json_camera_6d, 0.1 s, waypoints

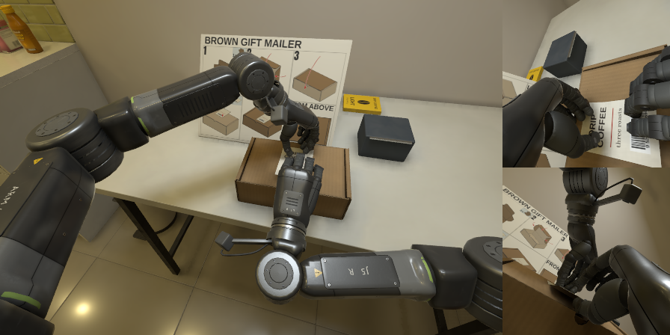R 90 9 505, 27 -31 91, 9 -94 -34, 18, tips 15 29 125, 21 62 126, 4 62 125, -12 63 122, -28 64 109. L 113 -44 569, 5 70 72, -96 23 -15, 24, tips 15 -27 124, 21 -66 125, 4 -66 125, -13 -67 122, -27 -69 109. Base. Head 16 36. Camera 476, -5 -70 -72
{"right": {"position": [0.090, 0.009, 0.505], "rotation": [-0.958, -0.173, 0.231, 0.087, -0.937, -0.340], "gripper": 0.018, "thumb": [0.015, 0.029, 0.125], "index": [0.021, 0.062, 0.126], "middle": [0.004, 0.062, 0.125], "ring": [-0.012, 0.063, 0.122], "little": [-0.028, 0.064, 0.109]}, "left": {"position": [0.113, -0.044, 0.569], "rotation": [0.272, 0.679, -0.681, -0.961, 0.232, -0.153], "gripper": 0.024, "thumb": [0.015, -0.027, 0.124], "index": [0.021, -0.066, 0.125], "middle": [0.004, -0.066, 0.125], "ring": [-0.013, -0.067, 0.122], "little": [-0.027, -0.069, 0.109]}, "base": [0.000, 0.000, 0.000], "head": [0.280, 0.628]}

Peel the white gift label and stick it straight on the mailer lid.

{"right": {"position": [0.089, 0.011, 0.502], "rotation": [-0.959, -0.168, 0.227, 0.087, -0.940, -0.330], "gripper": 0.018, "thumb": [0.015, 0.029, 0.124], "index": [0.021, 0.062, 0.126], "middle": [0.004, 0.062, 0.125], "ring": [-0.012, 0.062, 0.121], "little": [-0.028, 0.064, 0.109]}, "left": {"position": [0.112, -0.035, 0.578], "rotation": [0.280, 0.670, -0.688, -0.959, 0.235, -0.161], "gripper": 0.024, "thumb": [0.014, -0.030, 0.124], "index": [0.021, -0.067, 0.126], "middle": [0.004, -0.068, 0.126], "ring": [-0.013, -0.067, 0.122], "little": [-0.027, -0.069, 0.109]}, "base": [0.000, 0.000, 0.000], "head": [0.279, 0.630]}
